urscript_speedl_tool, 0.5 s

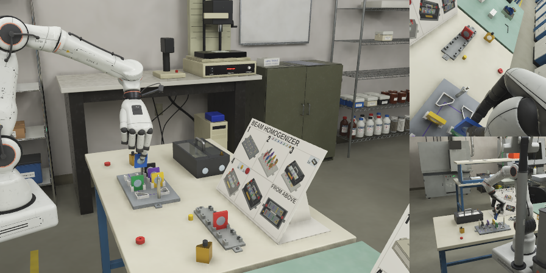R -231 468 1358, -11 98 16, 34 19 -92, 0, tips 21 54 176, 23 80 178, 9 63 94, -15 59 84, -31 58 76. Camera 625, 0 29 96, 100 0 0

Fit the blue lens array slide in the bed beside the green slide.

speedl(in_tool([-0.023, -0.059, 0.122, 0.04, -0.01, 0.00]), a=5)
rq_move(255)
set_thumb([0.000, 0.000, 0.000])
set_index([0.000, 0.000, 0.000])
set_middle([0.000, 0.000, 0.000])
set_ring([0.000, 0.000, 0.000])
set_little([0.000, 0.000, 0.000])
